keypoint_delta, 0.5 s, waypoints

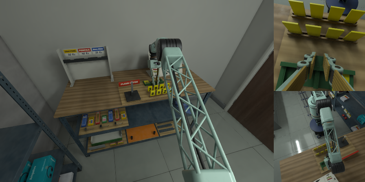R 194 670 961, 10 93 -36, -96 0 -27, 23. Base. Camera 710, 0 63 78, 100 0 0

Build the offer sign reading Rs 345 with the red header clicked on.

R498458492469505503514504513 B500500500
